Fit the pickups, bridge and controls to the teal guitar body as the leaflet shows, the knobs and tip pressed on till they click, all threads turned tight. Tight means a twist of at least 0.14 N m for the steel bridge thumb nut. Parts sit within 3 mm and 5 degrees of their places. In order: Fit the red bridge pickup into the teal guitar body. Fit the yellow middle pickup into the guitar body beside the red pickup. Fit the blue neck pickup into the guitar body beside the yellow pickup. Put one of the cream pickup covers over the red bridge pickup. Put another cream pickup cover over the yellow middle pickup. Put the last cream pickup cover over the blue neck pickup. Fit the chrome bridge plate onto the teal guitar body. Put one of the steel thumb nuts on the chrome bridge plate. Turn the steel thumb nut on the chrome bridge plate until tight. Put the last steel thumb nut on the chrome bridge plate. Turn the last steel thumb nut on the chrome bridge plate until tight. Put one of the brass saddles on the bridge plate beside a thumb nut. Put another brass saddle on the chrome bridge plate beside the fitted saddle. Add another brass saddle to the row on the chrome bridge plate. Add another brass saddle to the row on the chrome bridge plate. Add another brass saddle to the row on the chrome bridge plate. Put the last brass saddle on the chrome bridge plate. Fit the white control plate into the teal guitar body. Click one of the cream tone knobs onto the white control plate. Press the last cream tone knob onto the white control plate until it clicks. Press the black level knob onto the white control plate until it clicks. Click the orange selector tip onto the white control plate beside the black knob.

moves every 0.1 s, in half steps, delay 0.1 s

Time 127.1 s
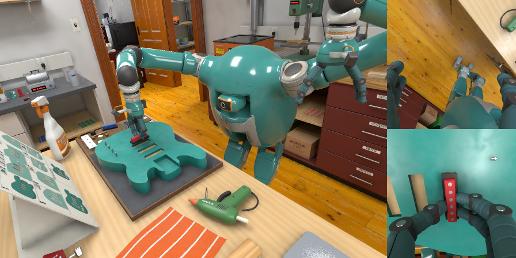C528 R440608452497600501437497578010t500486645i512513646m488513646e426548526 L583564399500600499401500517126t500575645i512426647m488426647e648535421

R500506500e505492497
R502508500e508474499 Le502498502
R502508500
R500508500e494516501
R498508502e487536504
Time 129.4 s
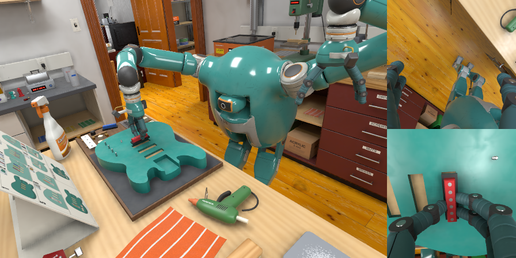C528 R440608452497600502437496578009t500486645i512513646m488513646e427546525 L583564399500600500401500517126t500575645i512426647m488426647e648536421

R484500522 B501509506
R484500524502502500500 B501511507
R482500523500504502500 B501511506
R482500519 B501509505
R490498512 B500505504
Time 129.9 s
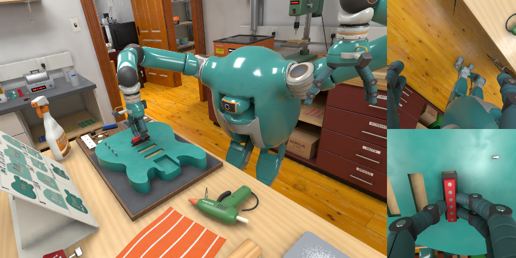C528 R440608452497600502437496578009t500486645i512513646m488513646e429546525 L589564396500600500401500515126t500575645i512426647m488426647e653536419

R495500505
hold
hold
hold
hold
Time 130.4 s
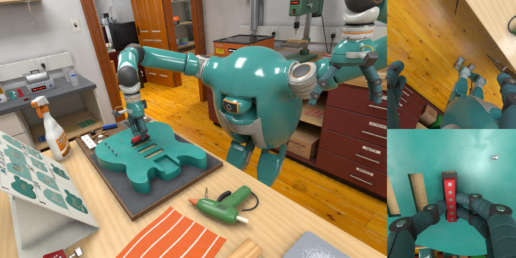C528 R440608452497600502437497577009t500486645i512513646m488513646e430546525 L591564396500600499401500514126t500575645i512426647m488426647e655536419

hold
hold
R500502500
R500504500498500500500
R500506500496500497500e501494506
R500508500e502494502
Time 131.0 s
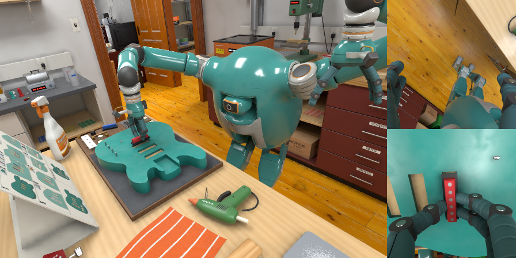C528 R440609452498600501437498577009t500486645i512513646m488513646e429546526 L591564395500600500401500514126t500575645i512426647m488426647e655536419

R500508500e502494500
R500508500e502494498
R500506498e502494498
R500508500e504490499
R500508500
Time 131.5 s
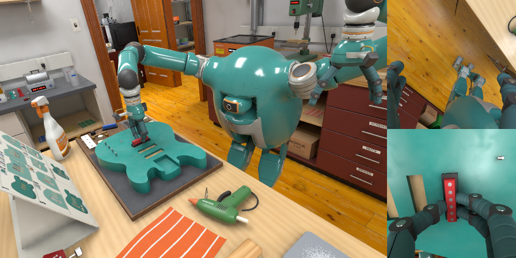C528 R440611452498600501437499578009t500486645i512513646m488513646e430544526 L591564395500600500401500514126t500575645i512426647m488426647e655536419

R500506500
R500506500
R500506500
R500506500
hold
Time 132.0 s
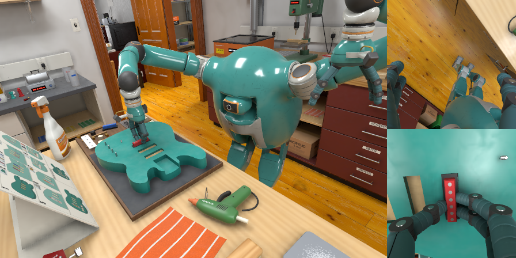C528 R440613452498600501437499578009t500486645i512513646m488513646e430543526 L591564395500600500401500514126t500575645i512426647m488426647e655536419

hold
Rt500506498i500495498m500495498
Rt500501500i500499500m500499500
Rt500499500i500501500m500501500
Rt500497500i500502500m500502500
Rt500496500i500503500m500503500
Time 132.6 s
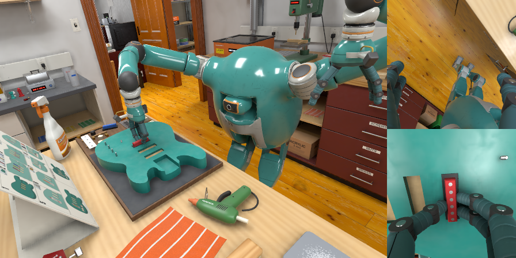C528 R440613452498600500437499578012t500486645i512514647m488514647e430543526 L591564395500600500401500514126t500575645i512426647m488426647e655536419

Rt500496500
Rm500503500
Rt500497501
Rt500497501i500502500m500503500
Rt500497501m500501500
hold
R500500500t500496501
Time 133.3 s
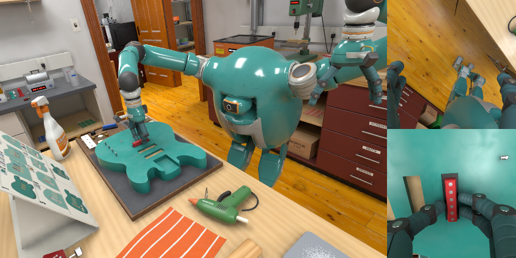C528 R440613452498600501437499578019t500483645i512518647m488518646e430543526 L591564395500600500401500514126t500575645i512426647m488426647e655536419

Ri500499500
Ri500499500
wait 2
R500492500
R500480500
R500460502t500501500i500501500
R499446506
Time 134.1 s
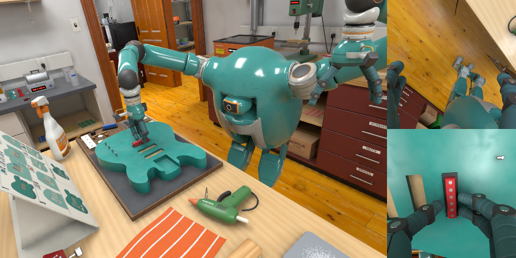C528 R440610452498600501437498578022t500479645i512517647m488518646e431543526 L591564395500600500401500514126t500575645i512426647m488426647e655536419

R493442519
R489444531i500501500
R488458536
R488472534
R492484525
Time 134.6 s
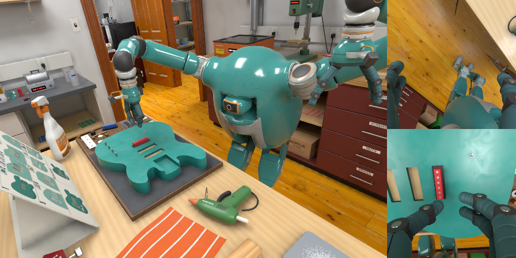C528 R437596459498600500437498578021t500481645i512518647m488518646e431539533 L591564396500600500401500514126t500575645i512426647m488426647e655536419

R495490515
R497496508
hold
hold
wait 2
R500500500
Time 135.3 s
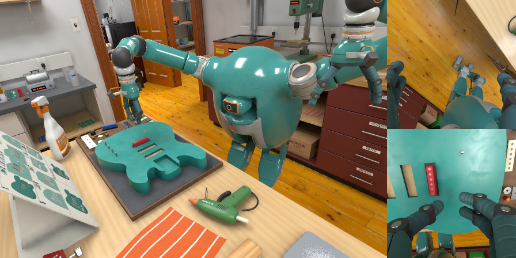C528 R436594462498600501437498578021t500481645i512518647m488518646e431539537 L591564395500600500401500514126t500575645i512426647m488426647e655536419

R498498502
R497498504500502502500
R497496504501502504500
R495494505501502504500
R495494505503504505500
R492492509503504507500e506486501
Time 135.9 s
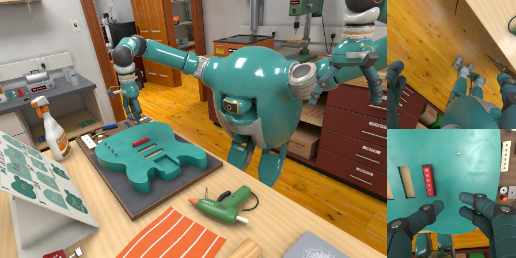C528 R435593463495600501438496579021t500481645i512518647m488518646e431538537 L591564395500600500401500514126t500575645i512426647m488426647e655536419

R490490508503504507500e510480504
R490488510503506507500e509482506
R490490512503508509500e507486505
R487486514502508511500e509484508
R485486518504508511500e511482508
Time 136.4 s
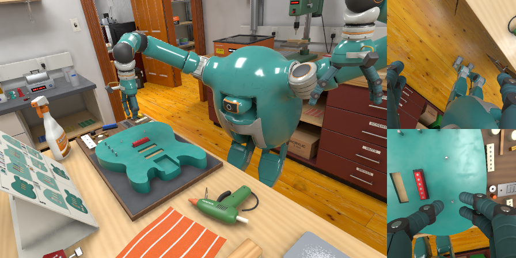C528 R432590466488599504444490582021t500481645i512518647m488518646e433534539 L591564395500600500401500514126t500575645i512426647m488426647e655536419

R485482518504510511500e513480508
R482480519502510513500e512480510
R482480523502512513500e514480513
R479478525504514513500e514478513
R479476527504514513500e516478515
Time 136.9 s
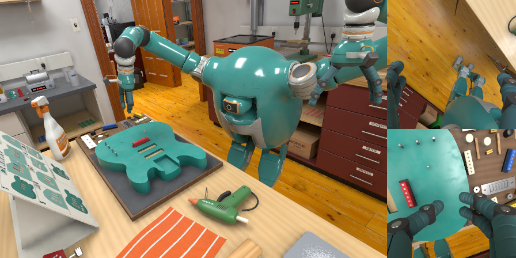C528 R427585472478597509454482587021t500481645i512519647m488518646e437529542 L591564395500600500401500514126t500575645i512426647m488426647e655536419

R479474529502516513500e517478519
R478474533502516513500e517482521
R477472537500518512500e518482523
R477472539500520512500e520482526
R479472541500520512500e520482526
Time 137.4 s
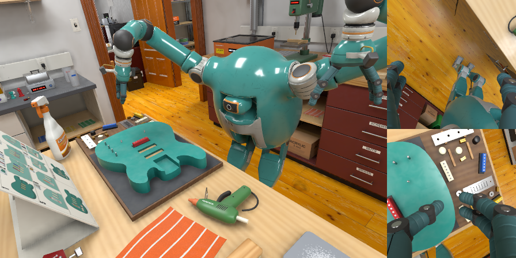C528 R420578481468594514472477593021t500481645i512519647m488518646e441524547 L591564395500600500401500514126t500575645i512426647m488426647e655536419

R478472543500520512500e521484530
R480474547498522512500e521486532
R479474549498524512500e521490534
R481474552496524510500e522492534
R483478554496524510500e522494536
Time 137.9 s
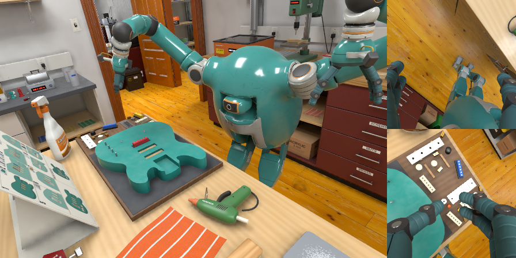C528 R413570494461590519495477597021t500481645i512519647m488518646e446520556 L591564395500600500401500514126t500575645i512426647m488426647e655536419

R485480554495524507500e520496538
R487484555493524505500e520500538
R489488555493524505500e520504538
R490492555493524505500e518508538
R493496554493524503500e516510537
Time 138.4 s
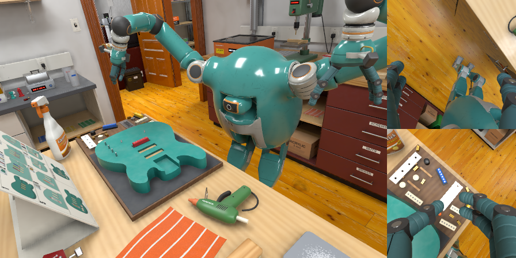C528 R409565510461590521518485597021t500481645i512519647m488518646e452520567 L591564395500600500401500514126t500575645i512426647m488426647e655536419

R495500554492524501500e514514537
R497504552492524499500e512518537
R498508548492522499500e510522534
R500512545490520496500e508524534
R501516541490520496500e506526534
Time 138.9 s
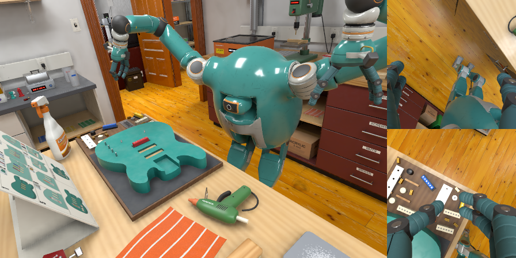C528 R408567524466592521539493592021t500481645i512519647m488518646e456525578 L591564395500600500401500514126t500575645i512426647m488426647e655536419

R502520537491518494500e503528529
R505524531491518494500e501532527
R505524527491516492500e501532527
R506526525491514492500e500532522
R508528522491514492500e500534522
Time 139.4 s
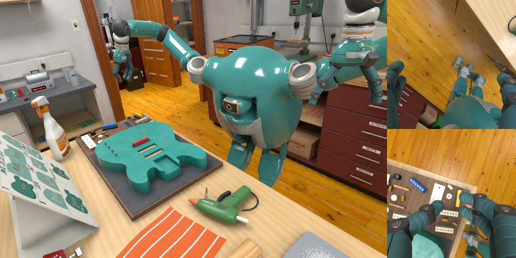C528 R409573533476596517554499584021t500481645i512519647m488518646e457533586 L591564395500600500401500514126t500575645i512426647m488426647e655536419

R509530516491512492500e497534518
R508530512492510490500e495532515
R508528510493508491500e496532513
R509528506493508491500e494532511
R510528502493508491500e494532509
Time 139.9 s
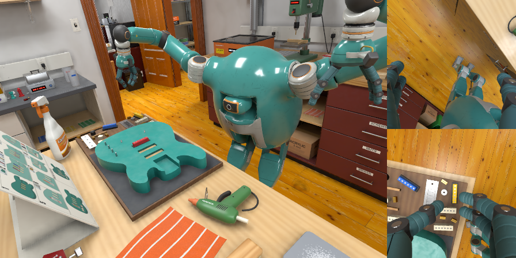C528 R412581537485598511562501578021t500481645i512519647m488518646e457542592 L591564395500600500401500514126t500575645i512426647m488426647e655536419

R508526499493506493500e493530507
R509526497495504493500e495528507
R509522497495504493500e495526505
R509522495495504491500e493526503
R509520493495502493500e494522501
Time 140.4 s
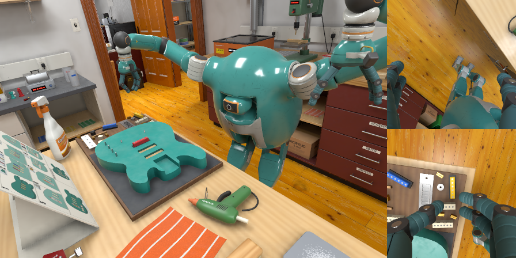C528 R415588536493600505566501575021t500481645i512519647m488518646e455550594 L591564395500600500401500514126t500575645i512426647m488426647e655536419

R509518493497502493500e494520501
R507516495497502495500e496516501
R507514493497500495500e496516501
R507512495497500495500e494516499
R505508495e496512499
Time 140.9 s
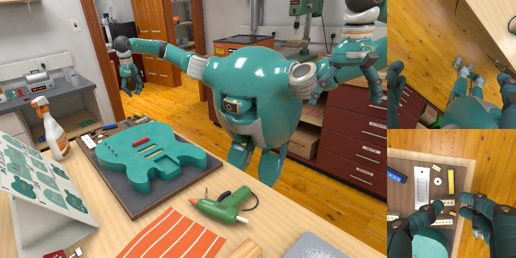C528 R417593534499600502567499574021t500481645i512519647m488518646e454556594 L591564395500600500401500514126t500575645i512426647m488426647e655536419

R503506494498502498500e496508499
R503506496e498506500
R500504498e498504500
hold
hold
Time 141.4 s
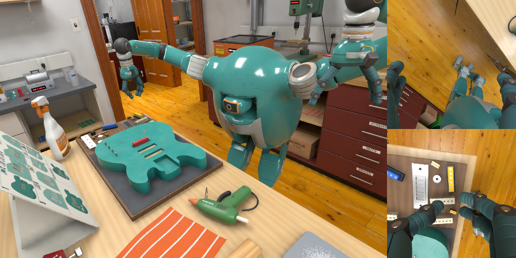C528 R418595533500600501568499574021t500481645i512519647m488518646e453558594 L591564395500600500401500514126t500575645i512426647m488426647e655536419

hold
hold
R500510500t500498500i500502500m500502500
R502524500e509496506
R502548502i500501500e517488509
R500566502500498498500e515490509
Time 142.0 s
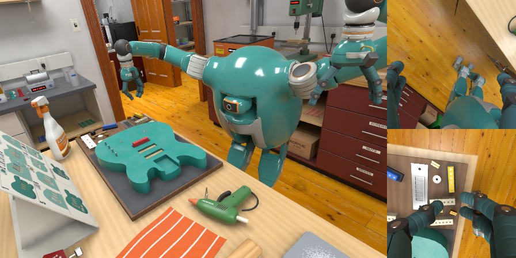C528 R418597533501600501568499574023t500479645i512520647m488519646e453558594 L591564395500600500401500514126t500575645i512426647m488426647e655536419

R499570504e511500508
R499560504e509504508
R500542502e505504505
R500526500
R502514500
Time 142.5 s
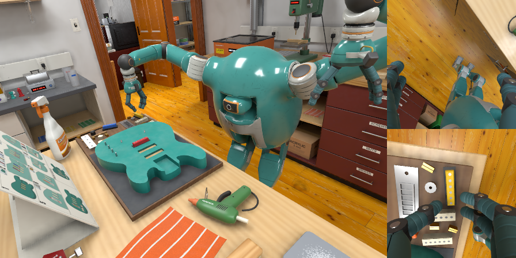C528 R418613534502600501567498574025t500479645i512520647m488520646e456557596 L591564395500600500401500514126t500575645i512426647m488426647e655536419

hold
R500500500
hold
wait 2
R500508500
R500516500
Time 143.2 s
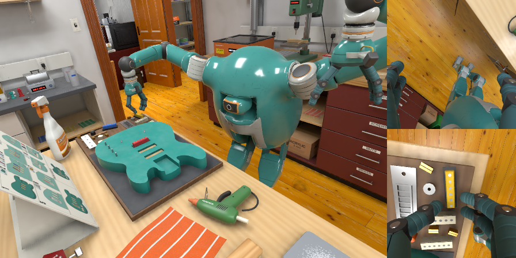C528 R418615534501600501567498574025t500479645i512520647m488520646e456557596 L591564395500600500401500514126t500575645i512426647m488426647e655536419

R500526500500502502500
R500530500
R500524500
R500516500
hold
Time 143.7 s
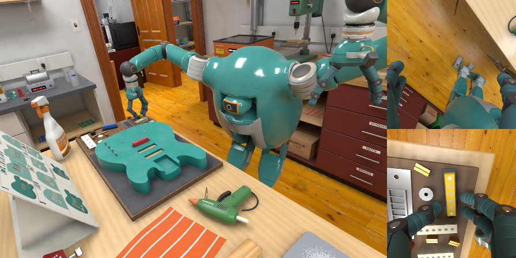C528 R418621533501600501568499574025t500479645i512520647m488520646e456556596 L591564395500600500401500514126t500575645i512426647m488426647e655536419

hold
Rt500504500i500496500m500496500
Rt500505500i500495500
Ri500495500m500496500
Rt500505500i500495500m500495500
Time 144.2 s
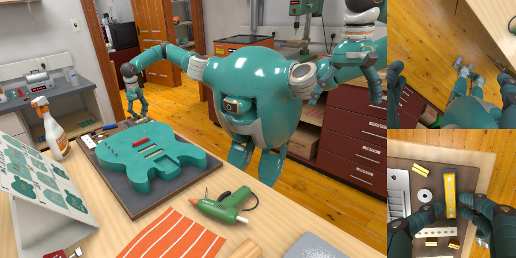C528 R418622533501600501568499574019t500481645i512517647m488518646e456556596 L591564395500600500401500514126t500575645i512426647m488426647e655536419

Rt500505500i500495500
Rt500505500i500495500m500495500
Rt500499500i500499500m500495500
Rt500504498i500497498m500498499
Rt500508496i500494497m500495497
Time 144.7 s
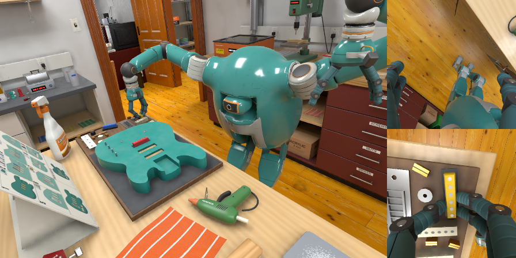C528 R418622533501600501568499574011t500485646i512513647m488513647e456556596 L591564395500600500401500514126t500575645i512426647m488426647e655536419

Rt500513495i500491497m500494497
Ri500492497m500493497
Rt500510496
hold
hold
R500496500
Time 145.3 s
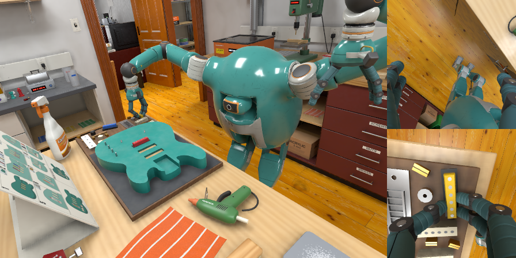C528 R418622533501600501568499574010t500487645i512513647m488513646e456556596 L591564395500600500401500514126t500575645i512426647m488426647e655536419

R500488500
R500474500
R500460498e500508502
R505440485500498500500
R510428465500490500500
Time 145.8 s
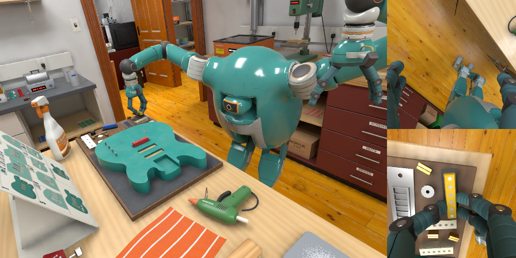C528 R418617533501600501568499574010t500487645i512513647m488513646e456557596 L591564395500600500401500514126t500575645i512426647m488426647e655536419

R519436436500474500500
R528452409500458498500
R534474394502450498500
R535492390502446500500
R537500389500446500500
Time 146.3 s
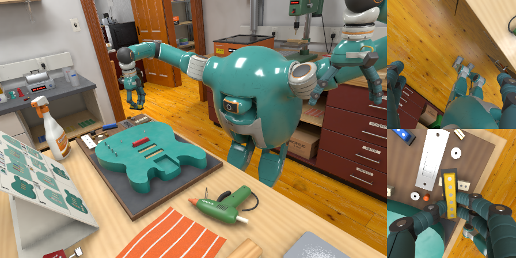C528 R424602515500600502544498590009t500487645i512513647m488513646e444552584 L591564395500600500401500514126t500575645i512426647m488426647e655536419

R537500389500446498500
R537502389500446498500
R535502388500446500500e458472391
R537500389498446500500e469472387
R537498389498446500500
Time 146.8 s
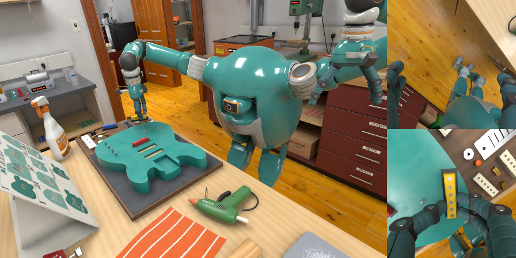C528 R435603484499600503493497600010t500487645i512513647m488513646e428545556 L591564395500600499401500514126t500575645i512426647m488426647e655536419

R537502391500446500500
R537502393500446500500
R533506400498454500500
R529510414498466500500
R524516433500478502500e509502426
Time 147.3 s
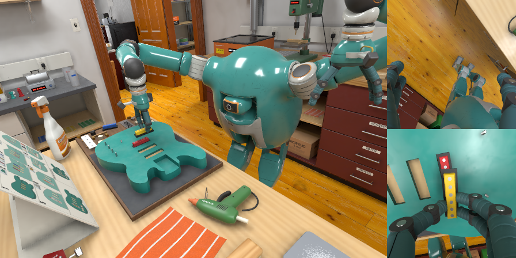C528 R445603455497600503446496584010t500487645i512513647m488513646e425541524 L591564395500600500401500514126t500575645i512426647m488426647e655536419

R519522450500488502500e509500447
R511522471498496500500
R504520489
R499512496
hold
